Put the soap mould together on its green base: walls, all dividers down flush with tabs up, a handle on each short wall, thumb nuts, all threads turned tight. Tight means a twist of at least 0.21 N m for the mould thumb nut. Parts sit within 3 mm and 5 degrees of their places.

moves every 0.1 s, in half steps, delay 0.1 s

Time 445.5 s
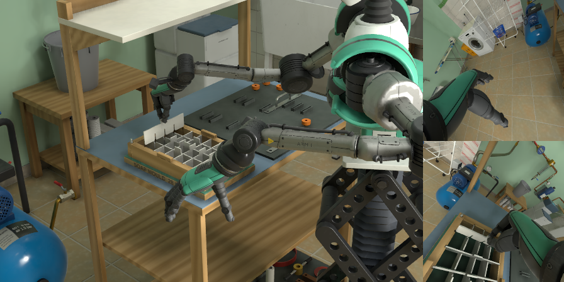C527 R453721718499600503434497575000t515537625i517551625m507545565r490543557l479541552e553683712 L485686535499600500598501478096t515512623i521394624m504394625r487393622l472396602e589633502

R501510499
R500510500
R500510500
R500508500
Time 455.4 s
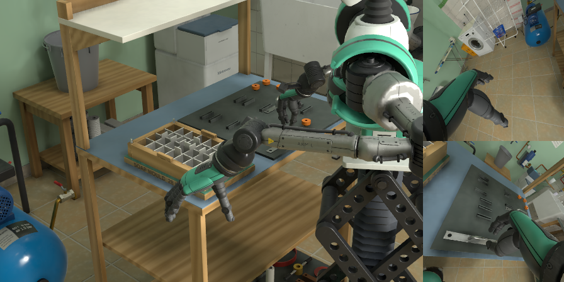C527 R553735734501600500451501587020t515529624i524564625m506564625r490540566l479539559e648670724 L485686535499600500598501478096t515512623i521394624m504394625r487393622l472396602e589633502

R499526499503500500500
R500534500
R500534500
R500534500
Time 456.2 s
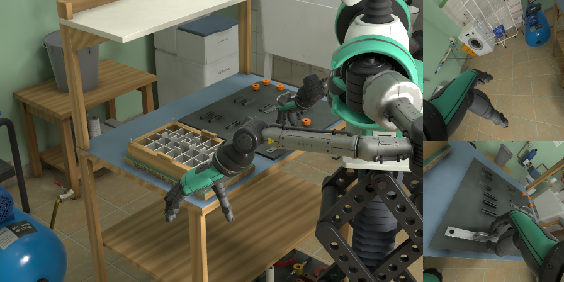C527 R552745734501600501451500587020t515529624i524564625m506564625r490540566l479539559e646674723 L485686535499600500598501478096t515512623i521394624m504394625r487393622l472396602e589633502

hold
Rt500503500i500498500m500498500
R500500500t500505500i500495500m500496500
Rt500505500
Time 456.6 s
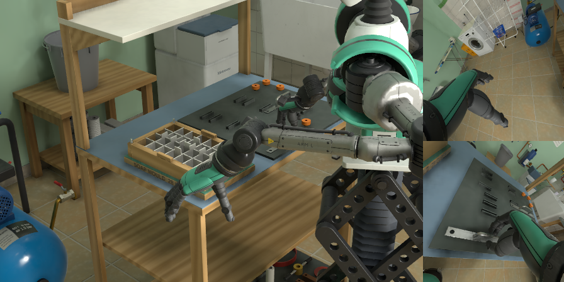C527 R552745734501600501451499587019t515530624i524564625m506564625r490540566l479539559e646674724 L485686535499600500598501478096t515512623i521394624m504394625r487393622l472396602e589633502

Rt500504500i500495500m500496500
Rt500504500i500495500m500496500
Rt500504500i500495500m500496500
Rt500504500i500495500m500496500
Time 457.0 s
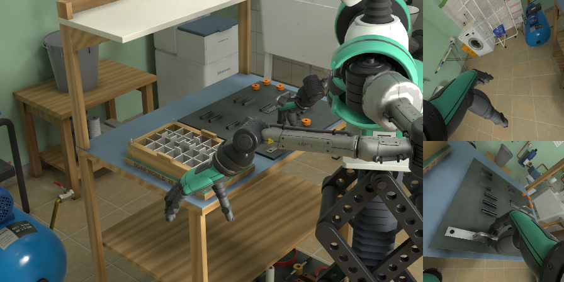C527 R552745734501600501451499587007t515536624i524557625m506559625r490540566l479539559e646674724 L485686535499600500598501478096t515512623i521394624m504394625r487393622l472396602e589633502

Rt500504500i500495500m500496500
R500498500t500501500m500496500
R500484500i500498500
R500466500t500505498i499498499m500500499r500500499
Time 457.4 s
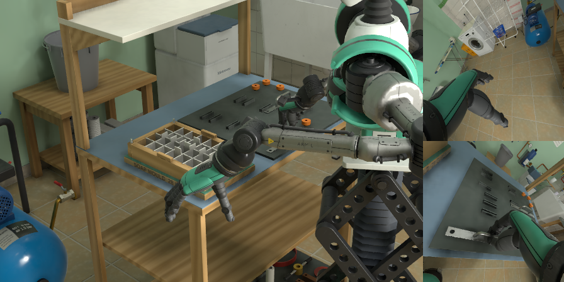C527 R552745734501600501451499587000t515539625i524551626m506553625r490540566l479539559e646674724 L485686535499600500598501478096t515512623i521394624m504394625r487393622l472396602e589633502

R500456500t501510497i499496498m499498498r500500497l500500498
R500456500t501510497i499495498m499497498
R500470500t501509497i499495498r500500497l501500497
Rm500496498r500500497
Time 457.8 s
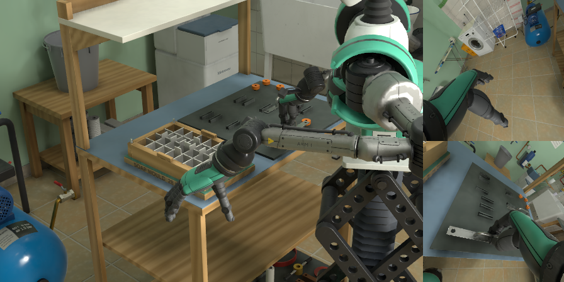C527 R552737734501600501451499587000t515542624i524551625m506553624r490540564l479539558e648672724 L485686535499600500598501478096t515512623i521394624m504394625r487393622l472396602e589633502

Rt501509497i498493497r500500497l501500498
Rr500500497l500500498
R497496500r500500497l500500498
R486482503e486500514
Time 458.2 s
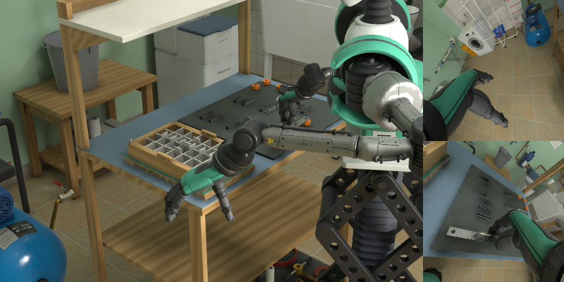C527 R552736734501600501451499587000t515542624i524550625m506552624r490540560l479539555e648671724 L485686535499600500598501478096t515512623i521394624m504394625r487393622l472396602e589633502

R469464506r500501498l500501498e472504526
R451446510e455512534
R442438513e444516537
R452444511m500497499r499501499l500501499e451510533
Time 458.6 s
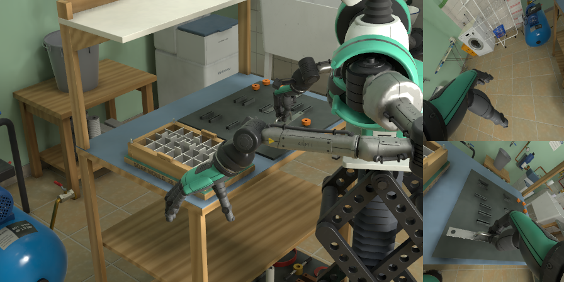C527 R547730735501600501451499587000t515542624i524550625m506552624r491541558l479540552e643673728 L485686535499600500598501478096t515512623i521394624m504394625r487393622l472396602e589633502

R467460504
R475474489
R469484472499500501500r500501499l500501499
R452486449
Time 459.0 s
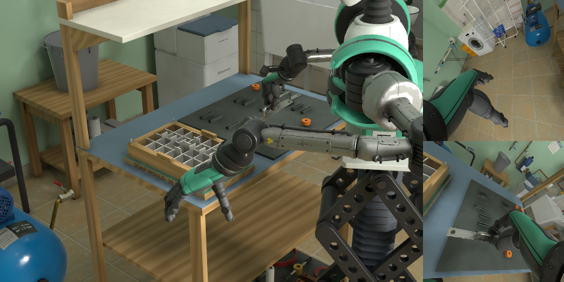C527 R538721736501600501451499587000t515542624i524550625m506552624r490541557l478541552e634674734 L485686535499600500598501478096t515512623i521394624m504394625r487393622l472396602e589633502

R435486432499498501500
R425484422499498501500
R423486415496498501500
R425486408496496501500
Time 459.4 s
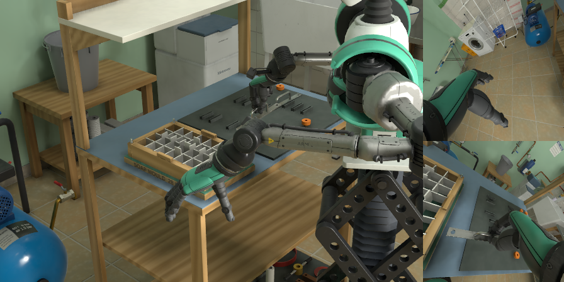C527 R526719723500600501451500587000t515542624i524550625m506552624r490542556l478542551e616682736 L485686535499600499598501478096t515512623i521394624m504394625r487393622l472396602e589633502

R430490405497496503500
R439498400
R446504395497498503500
R453510394497496503500
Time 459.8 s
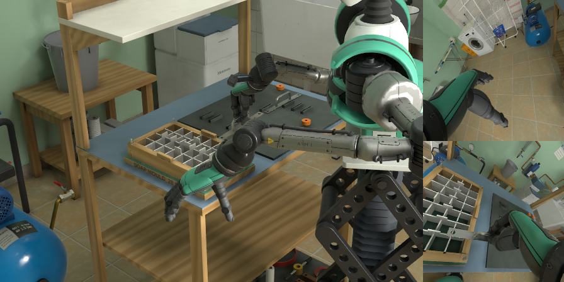C527 R512717704499600499449500586000t515542624i524550625m506552624r490542556l478542551e595694725 L485686535499600499598501478096t515512623i521394624m504394625r487393622l472396602e589633502

R459514394
R466516404497498503500
R472514418e459510451
R481516445
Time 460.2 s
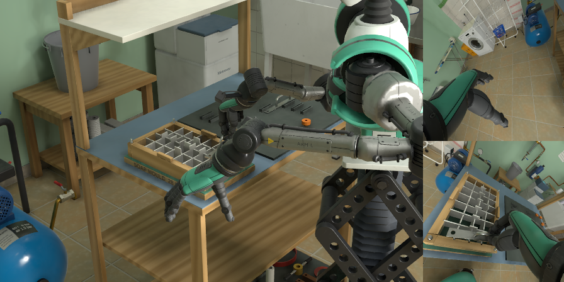C527 R503720682498600498448501585000t515542624i524550625m506552624r490542556l478542551e581700711 L485686535499600499598501478096t515512623i521394624m504394625r487393622l472396602e589633502

R489518469
R496514487
Rt503509497r500501500
hold
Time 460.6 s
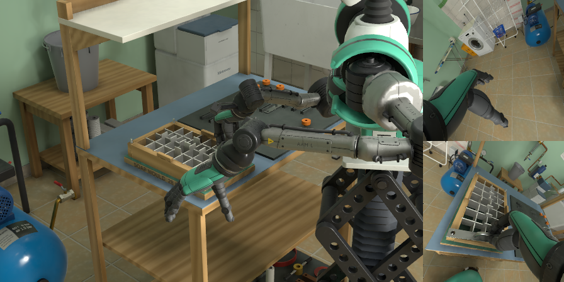C527 R500724674497600497447501585000t515542624i524550625m506552624r490542556l478542551e577700706 L485687535499600500598501478096t515512623i521394624m504394625r487393622l472396602e589633502

hold
hold
hold
hold
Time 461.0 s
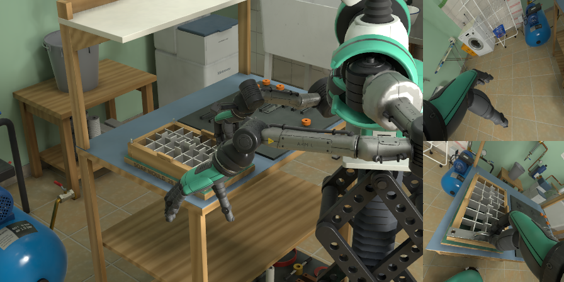C527 R500724674497600497447501585000t515542624i524550625m506552624r490543556l478542551e577701706 L485686535499600500598501478096t515512623i521394624m504394625r487393622l472396602e589633502

hold
R503502500500504500500
R503504500500506500500
R503506500500506500500
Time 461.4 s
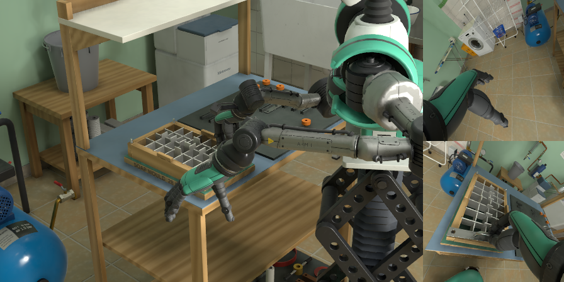C527 R500724674497600497449501586000t515542624i524550625m506552624r490543556l478542551e577701706 L485686535499600500598501478096t515512623i521394624m504394625r487393622l472396602e589633502

R500504500500506500500
R500504500
R500504500
R500504500
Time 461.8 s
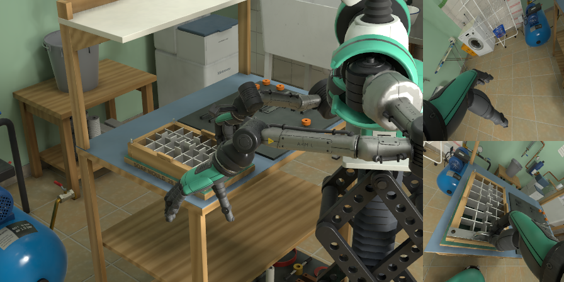C527 R500725674497600497452501587000t515542624i524550625m506552624r490543556l478542551e577701705 L485686535499600500598501478096t515512623i521394624m504394625r487393622l472396602e589633502

R501502499
R503500497
hold
R497500500
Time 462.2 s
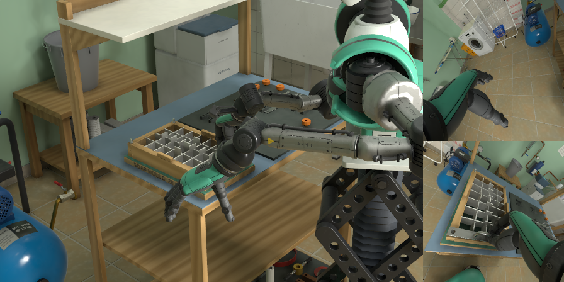C527 R500726674497600497451501587000t515542624i524550625m506552624r490543556l478542551e578701705 L485686535499600500598501478096t515512623i521394624m504394625r487393622l472396602e589633502

R494500503
R494500503
R497500503
R503500500
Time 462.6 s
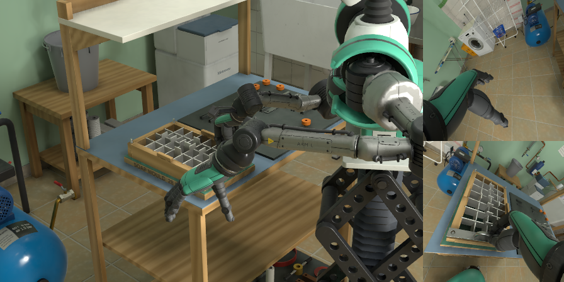C527 R499726674497600497451501587000t515542624i524550625m506552624r490543556l478542551e578701704 L485686535499600500598501478096t515512623i521394624m504394625r487393622l472396602e589633502

R507500499
R508500497
R506500500
R500500503
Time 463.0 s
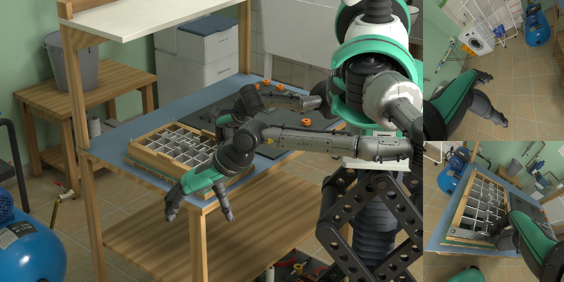C527 R501727674497600497451501587000t515542624i524550625m506552624r490543556l478542551e578701705 L485686535499600500598501478096t515512623i521394624m504394625r487393622l472396602e589633502

R497500506
R494500506
hold
R500500497
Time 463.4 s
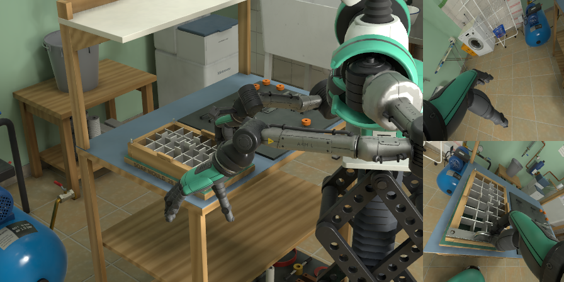C527 R500727674497600497451501587000t516542624i524550625m506552624r490543556l478542551e578701705 L485686535499600500598501478096t515512623i521394624m504394625r487393622l472396602e589633502

R503500494
R504500493
hold
R499500501
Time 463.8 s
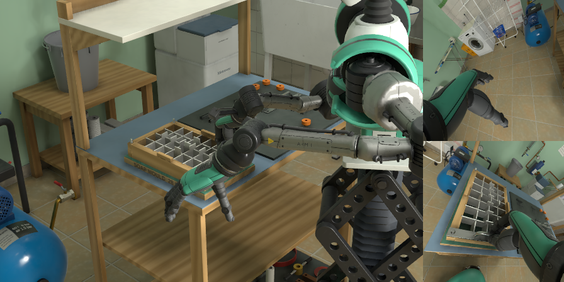C527 R500727673497600497451501587000t515542624i524550625m506552624r490543556l478542551e578701704 L485686535499600500598501478096t515512623i521394624m504394625r487393622l472396602e589633502

R497502506
R499504504
R501504499
R501502499
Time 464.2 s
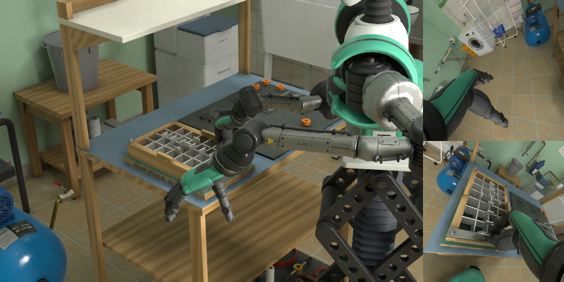C527 R500728674497600497451501587000t515542624i524550625m506552624r490543556l478542551e579701705 L485686535499600500598501478096t515512623i521394624m504394625r487393622l472396602e589633502

hold
Rt502508497i498493497
hold
hold
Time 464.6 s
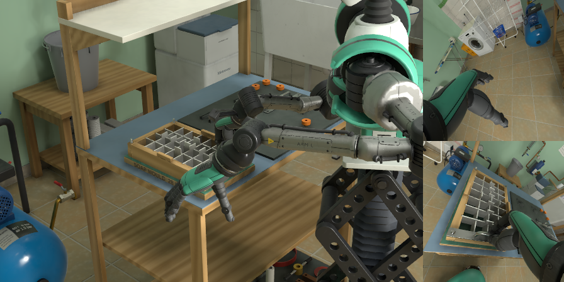C527 R500728674497600497451501587000t515542624i524550625m506552624r490543556l478542551e579702704 L485686535499600500598501478096t515512623i521394624m504394625r487393622l472396602e589633502

R499502501500498500500
R497508503
R497508500
R499502496
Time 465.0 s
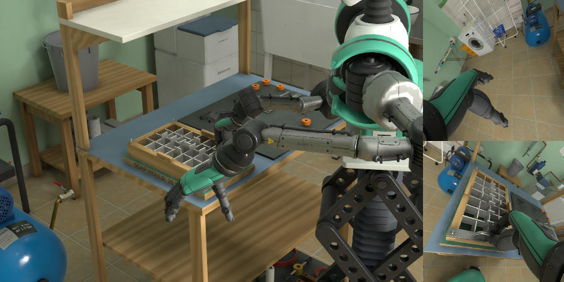C527 R500730674497600497451501587000t515542624i524550625m506552624r490543556l478542551e579702705 L485686535499600500598501478096t515512623i521394624m504394625r487393622l472396602e589633502

R500498500t501509497i498496499
R501498507
R500500506
R500500500t501507498i499496498
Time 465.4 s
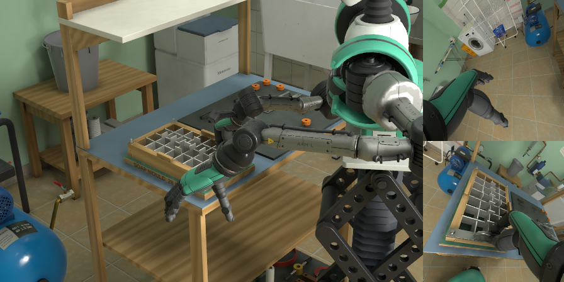C527 R500730675497600497451501587000t515543623i524551625m506551624r490543556l478542551e579702705 L485686535499600500598501478096t515512623i521394624m504394625r487393622l472396602e589633502

R500500497t500502499i500499499m500499499
Rt500499500i500501500m500501500
Rt500492500i501510501m500507501r500498504l500499501
Rt500488501i501511501m500512501r500499504l501498505
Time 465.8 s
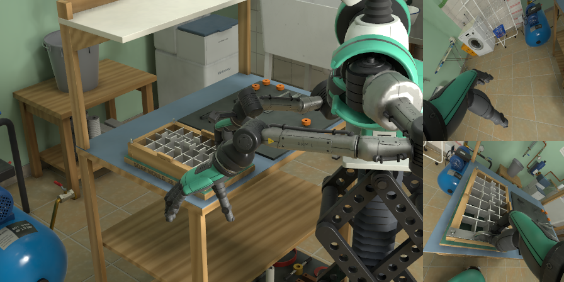C527 R500730674497600497451501587000t515541624i524552625m506552624r490543556l478542551e579702705 L485686535499600500598501478096t515512623i521394624m504394625r487393622l472396602e589633502

Rt500489501i500511500r500499507l501497505
Rr500499505l500498505
Rt500498500r500499505l500499504
Rr500500502l500500503
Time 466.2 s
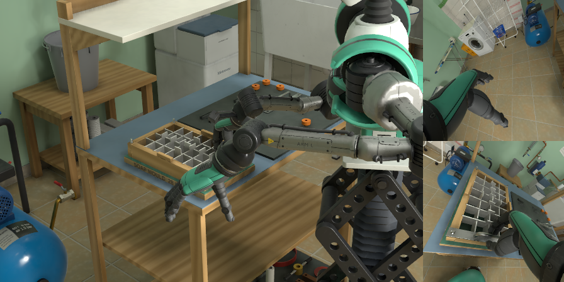C527 R500730674497600497451501587019t515529625i524564626m506564625r490541564l478539557e579702705 L485686535499600500598501478096t515512623i521394624m504394625r487393622l472396602e589633502

Rr500500501
Rr500500501
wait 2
R500478500
R503456503
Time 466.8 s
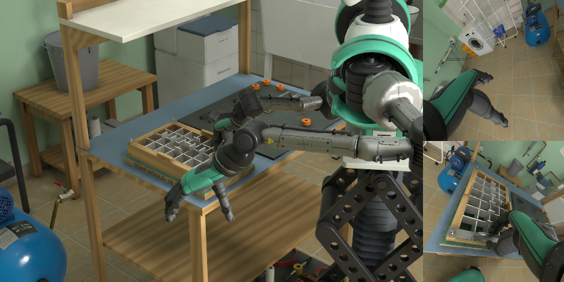C527 R500730674497600497451501587020t515530624i524565626m506564625r490540566l478539559e579702705 L485686535499600500598501478096t515512623i521394624m504394625r487393622l472396602e589633502

R506444514
R511448528e517512480
R521464549e537516486
R531482568501500499500e548508517
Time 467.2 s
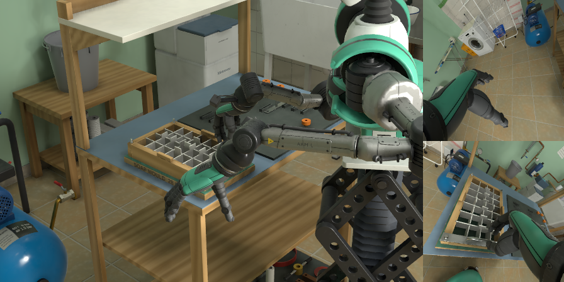C527 R501719678497600497451501587020t515530624i524565626m506564625r490540566l478539559e579702704 L485687535499600500598501478096t515512623i521394624m504394625r487393622l472396602e589633502

R537490588
R541494600
R544496606501500499500
R546494605
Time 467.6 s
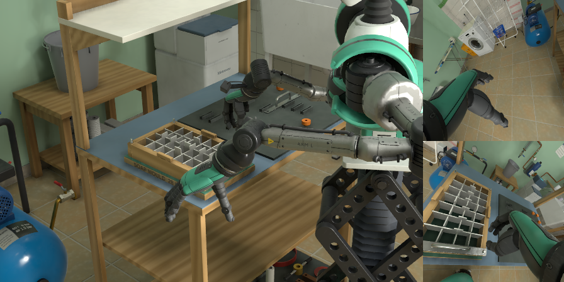C527 R509717697497600497451501587020t515530624i524565626m506564625r490540566l478539559e591702711 L485686535499600500598501478096t515512623i521394624m504394625r487393622l472396602e589633502

R544494603e575468558
R544494603503500500500
R544496606
R544500606501500499500
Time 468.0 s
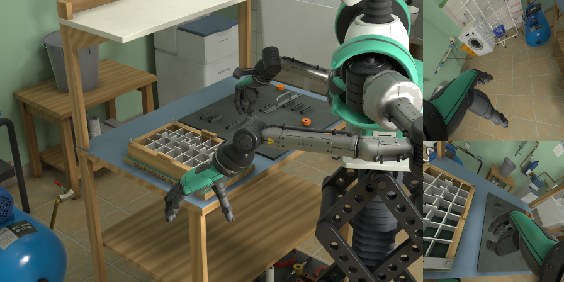C527 R518716718498600498450501587020t515530624i524565626m506564625r490540566l478539559e607696722 L485686535499600500598501478096t515512623i521394624m504394625r487393622l472396602e589633502

R544500606
R544502606503500497500
R544504606e561468507
R543506605e554472503
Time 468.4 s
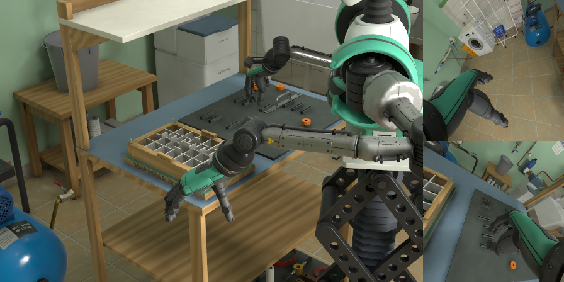C527 R527716740500600498450501587020t515530624i524565626m506564625r490540566l478539559e622689727 L485686535499600500598501478096t515512623i521394624m504394625r487393622l472396602e589633502

R543506605e547478496
R544510606e538484493
R544510606503502500500e530486496
R546512605e521488499
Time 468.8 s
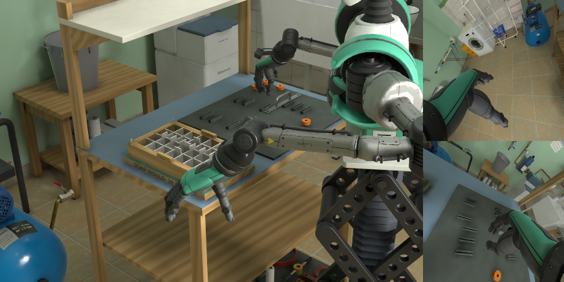C527 R537718763500600499450501587020t515530624i524565626m506564625r490540566l478539559e631684726 L485686535499600500598501478096t515512623i521394624m504394625r487393622l472396602e589633502

R543514605e516488501
R543514605501500499500
R543516605
R543516602503500500500
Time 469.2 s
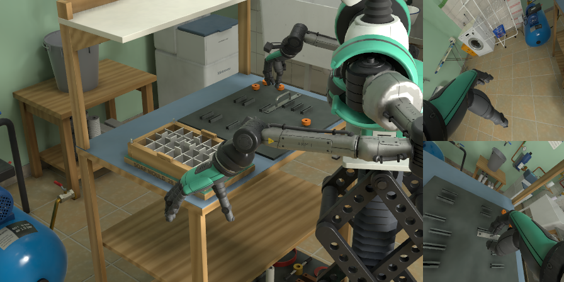C527 R546721784501600499450501587020t515530624i524565626m506564625r490540566l478539559e635681727 L485686535499600500598501478096t515512623i521394624m504394625r487393622l472396602e589633502

R540514596
R536516583e493486518
R527530564e493490516
R517544545
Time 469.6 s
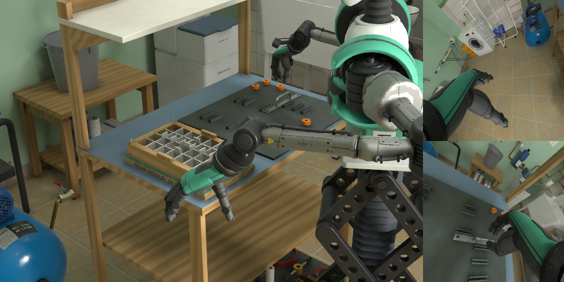C527 R554725803501600500450501587020t515530624i524565626m506564625r490540566l478539559e634679730 L485686535499600500598501478096t515512623i521394624m504394625r487393622l472396602e589633502

R509550523
R503546508
R500530500501500499500
hold
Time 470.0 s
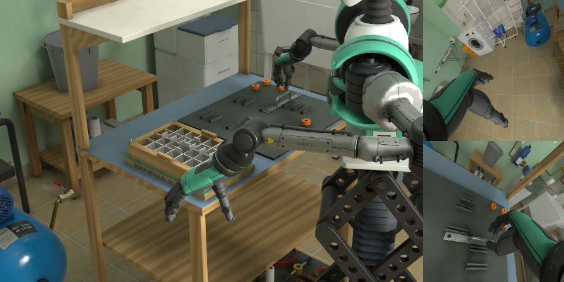C527 R556735808501600500450501587020t515530624i524565626m506564625r490540566l478539559e632679731 L485686535499600500598501478096t515512623i521394624m504394625r487393622l472396602e589633502

hold
hold
hold
R501514499500502500500
R503528497
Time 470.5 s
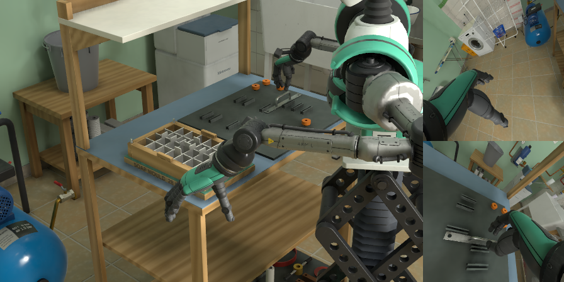C527 R556735807502600501450500587020t515530624i524565626m506564625r490540566l478539559e631680731 L485686535499600500598501478096t515512623i521394624m504394625r487393622l472396602e589633502

R503536497
R500534500
R500534500
R499528501
